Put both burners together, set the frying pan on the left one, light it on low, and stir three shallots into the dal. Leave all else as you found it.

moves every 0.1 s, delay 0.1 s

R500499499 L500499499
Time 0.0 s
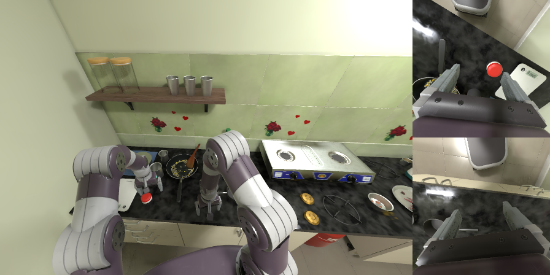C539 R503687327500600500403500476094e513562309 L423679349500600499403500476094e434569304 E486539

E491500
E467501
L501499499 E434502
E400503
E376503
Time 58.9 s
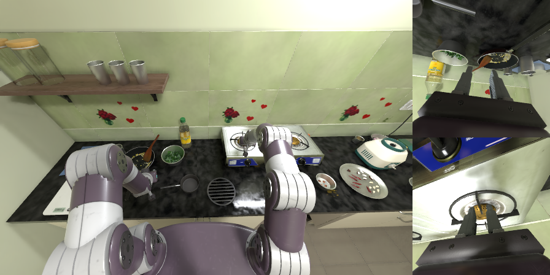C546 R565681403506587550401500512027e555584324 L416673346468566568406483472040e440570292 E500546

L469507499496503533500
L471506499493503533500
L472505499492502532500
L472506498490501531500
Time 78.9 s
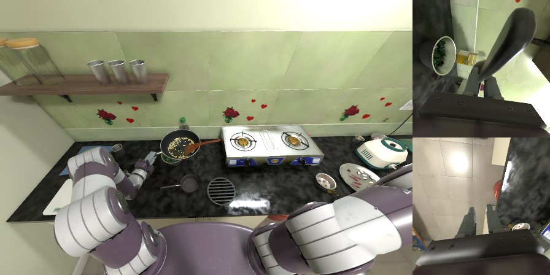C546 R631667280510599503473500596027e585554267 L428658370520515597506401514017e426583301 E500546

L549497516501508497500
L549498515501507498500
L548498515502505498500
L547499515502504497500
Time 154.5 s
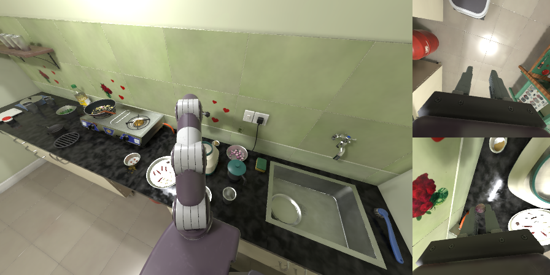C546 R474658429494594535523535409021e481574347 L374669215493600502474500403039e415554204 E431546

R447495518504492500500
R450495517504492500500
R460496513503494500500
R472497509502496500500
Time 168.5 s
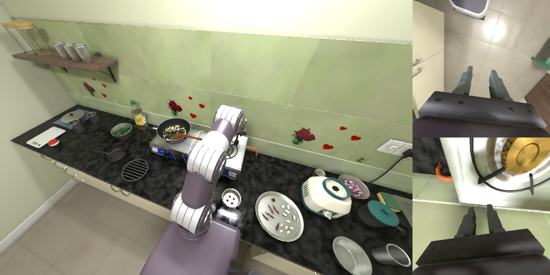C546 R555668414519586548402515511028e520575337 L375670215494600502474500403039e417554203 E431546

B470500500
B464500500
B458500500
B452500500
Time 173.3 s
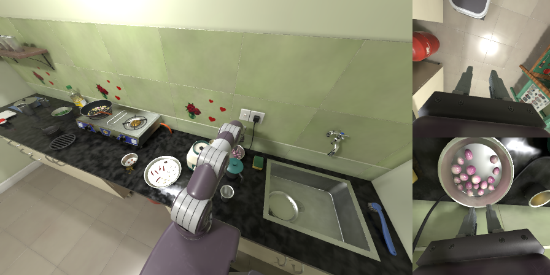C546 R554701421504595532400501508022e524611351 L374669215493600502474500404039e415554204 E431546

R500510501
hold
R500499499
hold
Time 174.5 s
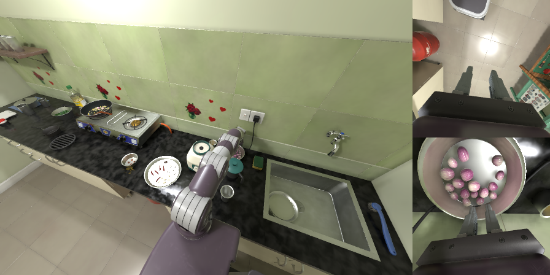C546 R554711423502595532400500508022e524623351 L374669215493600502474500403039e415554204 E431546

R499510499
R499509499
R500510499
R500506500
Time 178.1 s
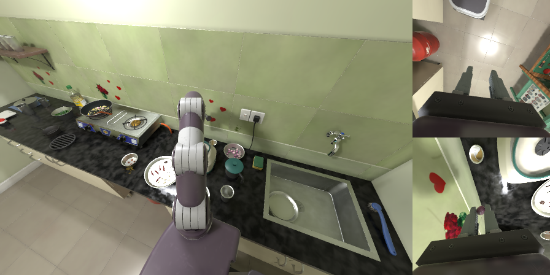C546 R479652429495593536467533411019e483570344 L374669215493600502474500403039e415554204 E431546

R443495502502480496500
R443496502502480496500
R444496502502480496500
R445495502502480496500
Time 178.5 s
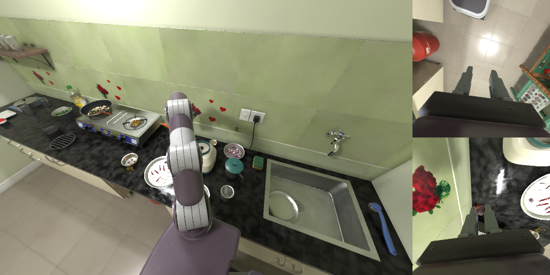C546 R455651430492593536497536407019e472574345 L374669215493600502474500403039e415554204 E431546

R448495502502482497500
R458496501502486497500
R471497501502490498500
R485497500501494500500
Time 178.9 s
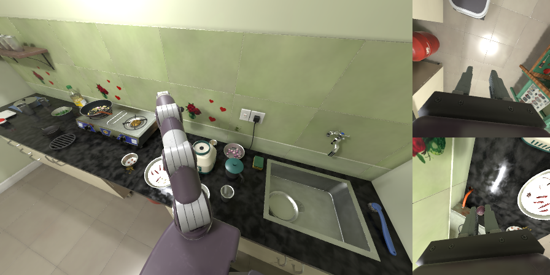C546 R435650431489593535521537409019e464580347 L374669215493600502474500403039e415554204 E431546

R496498499
hold
hold
hold
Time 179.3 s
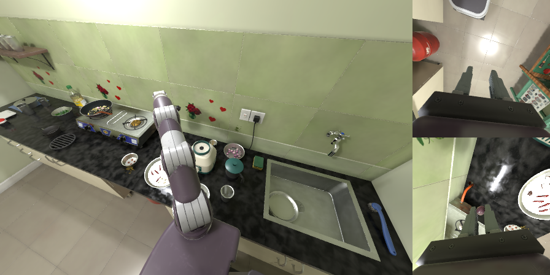C546 R433650431487593535524537410019e463580347 L374669215493600502474500403039e415554204 E431546

hold
hold
R502498498
hold
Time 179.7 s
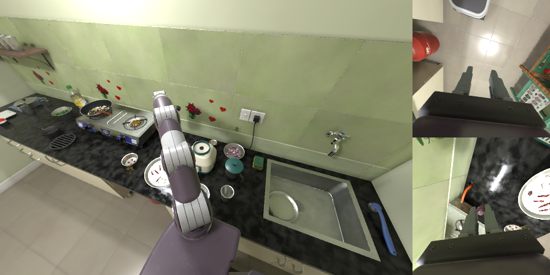C546 R433650431487593535524537410019e464580347 L374669215493600502474500403039e415554204 E431546

hold
hold
hold
B503500500
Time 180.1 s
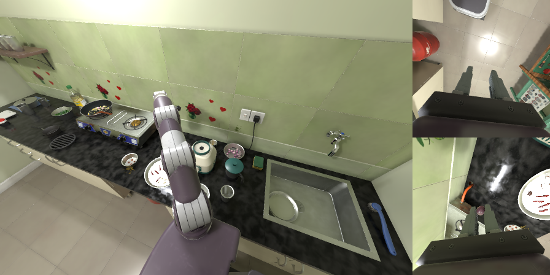C546 R433650431487593535524537410019e464580347 L374669215493600502474500403039e415554204 E431546

B507500500
B513500500
B519500500
B525500500
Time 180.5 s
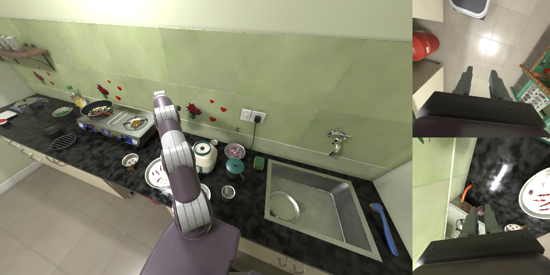C546 R433649432487593535524538410019e461580348 L374669215493600502474500403039e413554205 E431546

B530500500
B535500501
B539500501
B544500500
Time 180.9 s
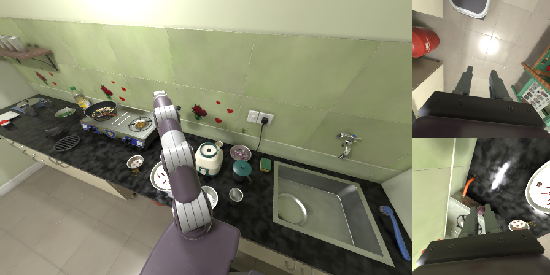C546 R433650432487593535524537410019e461580348 L374669215493600502474500403039e413554205 E431546

B549500500
B553500501
B556499501
B560499501
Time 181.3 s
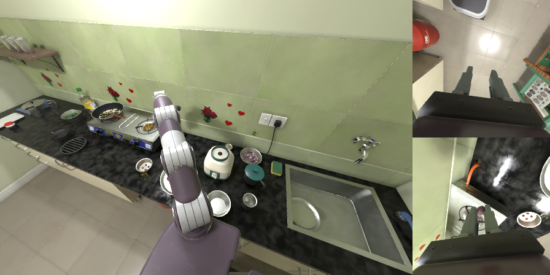C546 R433650432487593535524537410019e461580349 L374669215493600502474500403039e412554206 E431546

B563500500
R500499499 B565500500
B567500501
B569500501
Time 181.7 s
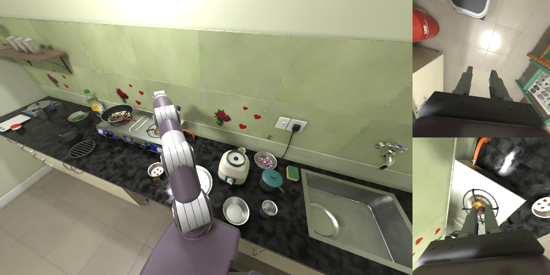C546 R433650431487593535524537410019e460580349 L374669215493600502474500403039e412554205 E431546

B571500501
B572500501
B572500501
B572500500
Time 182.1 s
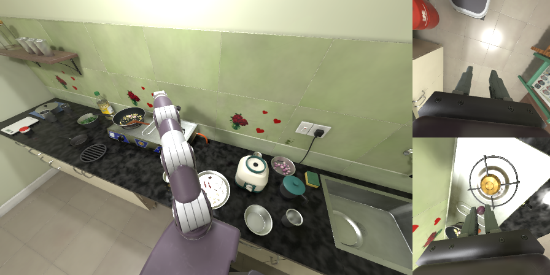C546 R433650431487593535524537410019e460580349 L374669215493600502474500403039e412554206 E431546

B572499500
B571499501
B569500501
B567500501
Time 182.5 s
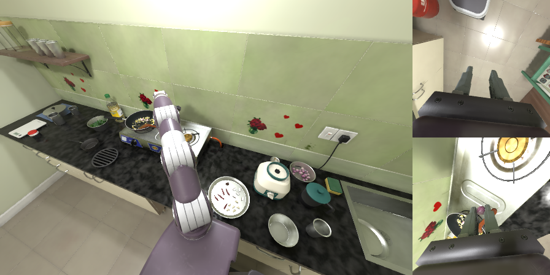C546 R433650431487593535524537410019e461580348 L374669215493600502474500403039e412554205 E431546

B565500501
B562500501
B560500500
B556500500
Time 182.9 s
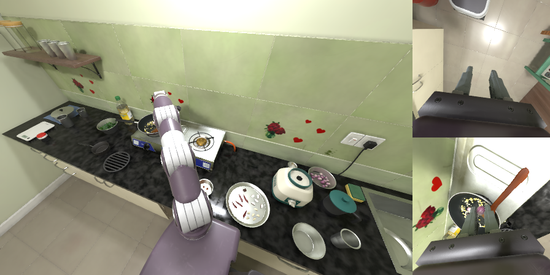C546 R433650431487593535524537410019e461580348 L375669215493600502474500403039e413554205 E431546

B552500500
B548500501
B544500501
B539500500
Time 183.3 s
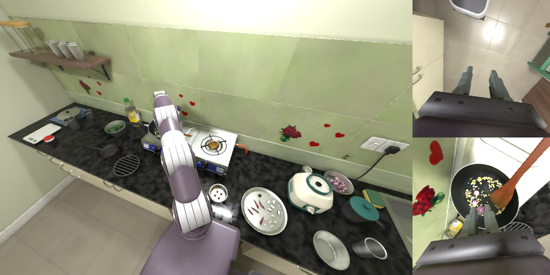C546 R434650431487593535524537410019e462580348 L375669215493600502474500403039e414554205 E431546

B534499500
B530499500
B524500500
B518500500
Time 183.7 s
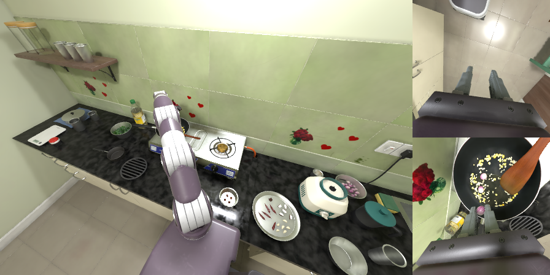C546 R434650431487593535524537410019e463580347 L375669215493600502474500403039e415554204 E431546

B513500501
B508500500
hold
hold
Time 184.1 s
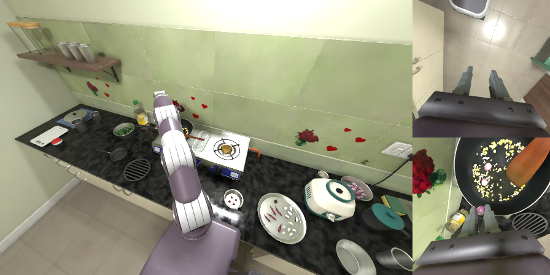C546 R434650431487593535524537410019e465580347 L375669215493600502474500403039e416554204 E431546

hold
hold
hold
hold
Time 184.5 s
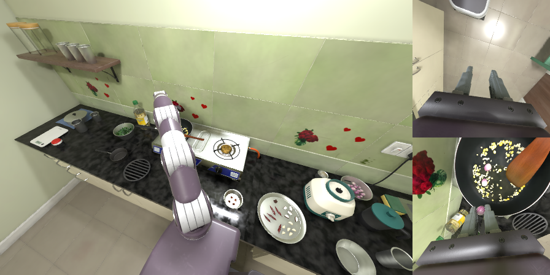C546 R433650431487593535524537410019e463580347 L374669215493600502474500403039e415554204 E431546

hold
hold
hold
hold
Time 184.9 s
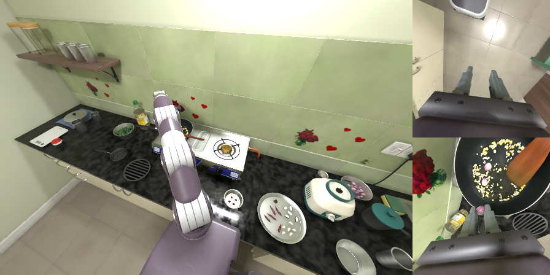C546 R433650431487593535524537410019e464580347 L374669215493600502474500403039e415554204 E431546

hold
hold
hold
hold
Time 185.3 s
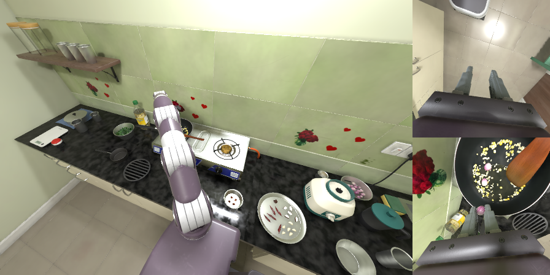C546 R433650431487593535524537410019e464580347 L374669215493600502474500403039e415554204 E431546

hold
hold
hold
hold
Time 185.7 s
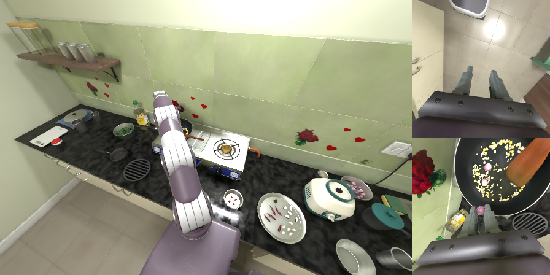C546 R433650431487593535524537410019e464580347 L374669215493600502474500403039e415554204 E431546

hold
R501500498
R503510498
R505522498499501500500
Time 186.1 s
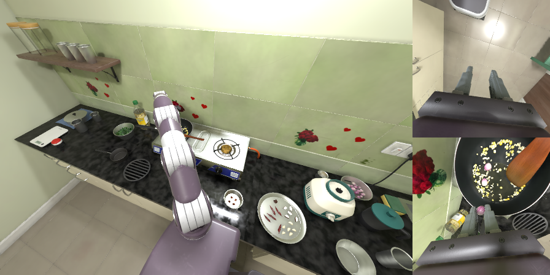C546 R433650431487593535524537410019e464580347 L374669215493600502474500403039e415554204 E431546

R506533499498501499500
R507538499498501499500
R506536499
R504531499500501500500
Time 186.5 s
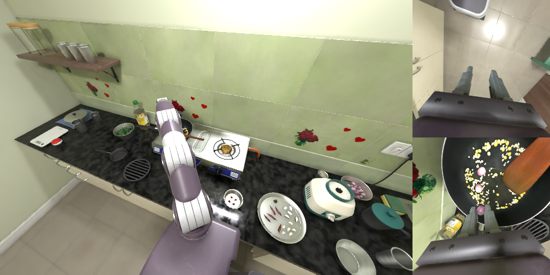C546 R436665431488594533523535409019e464588350 L374669215493600502474500403039e415554204 E431546

R502524499
R501517499500500500507
R501509499
hold
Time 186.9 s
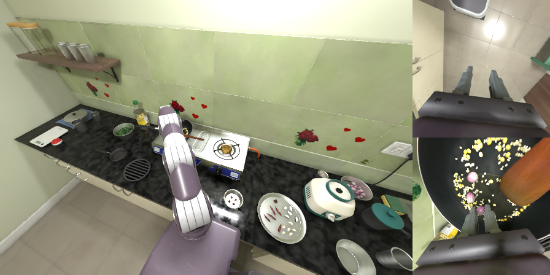C546 R436675431489594532523534409026e463593352 L374669215493600502474500403039e415554204 E431546

hold
hold
hold
R500498499
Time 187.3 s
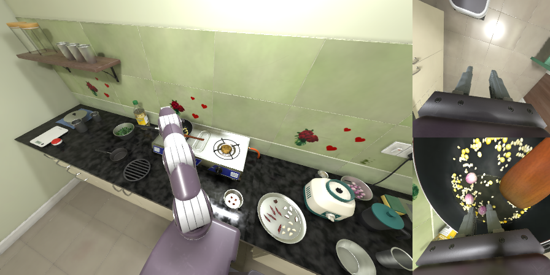C546 R436675432489594532523534409026e463593352 L374669215493600502474500403039e415554204 E431546

hold
hold
hold
hold
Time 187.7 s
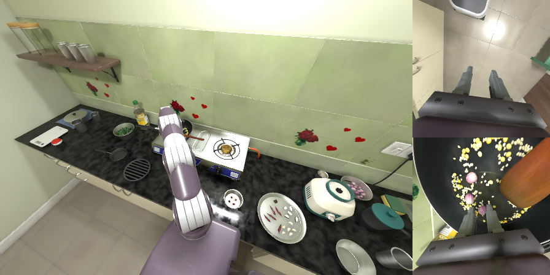C546 R436675432489594532523534409026e463593352 L374669215493600502474500403039e415554204 E431546

hold
hold
hold
hold
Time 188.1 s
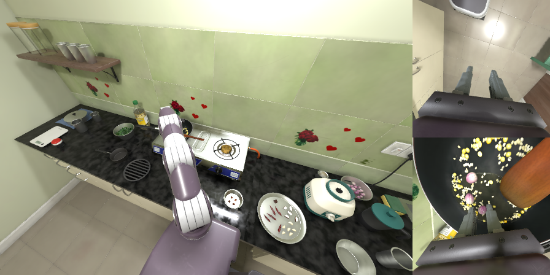C546 R436675432489594532523534409026e463593352 L374669215493600502474500403039e415554204 E431546

hold
hold
hold
hold
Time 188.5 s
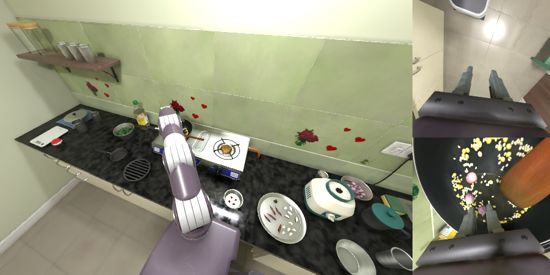C546 R436675432489594532523534409026e463593352 L374669215493600502474500403039e415554204 E431546

hold
hold
hold
hold
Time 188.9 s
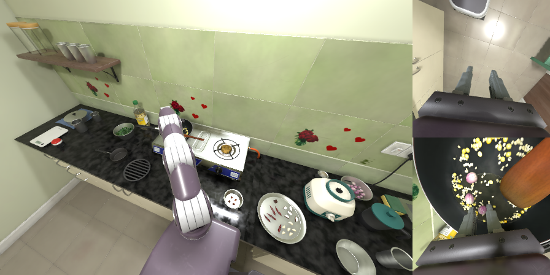C546 R436675432489594532523534409026e463593352 L374669215493600502474500403039e415554204 E431546

hold
hold
hold
hold
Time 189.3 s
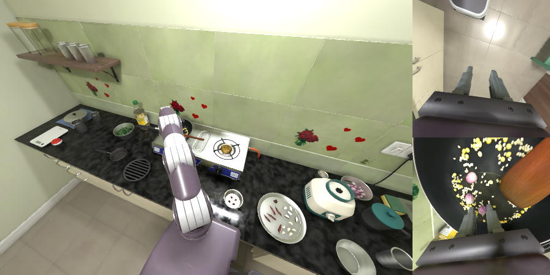C546 R436675432489594532523534409026e463593352 L374669215493600502474500403039e415554204 E431546

hold
hold
hold
hold
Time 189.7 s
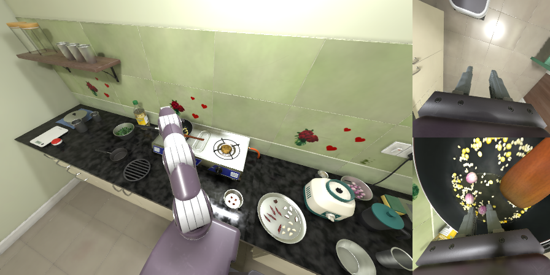C546 R436675432489594532523534409026e463593352 L374669215493600502474500403039e415554204 E431546

hold
R502486497499501502500
R504472495498501505500
R510458492497502508500
